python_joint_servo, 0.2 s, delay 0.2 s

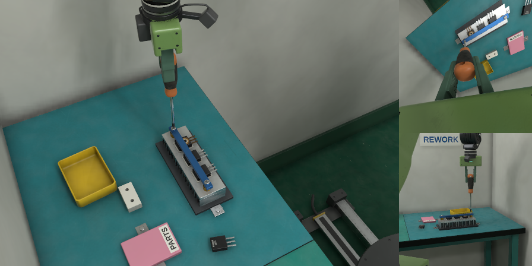R joints 4 29 105 0 46 -27, 795 -55 229, 0 0 -100, -37 93 0, 31. Torso joints 599. Base. Camera 625 533 769, 12 -64 -76, -99 -17 -1
arm.servo_j([0.077, 0.507, 1.839, 0.006, 0.796, -0.464])
arm.gripper.move(0.031)
torso.move(0.599)
base.move(0.000, 0.000, 0.000)

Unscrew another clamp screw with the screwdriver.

arm.servo_j([0.080, 0.506, 1.839, 0.005, 0.794, 0.187])
arm.gripper.move(0.000)
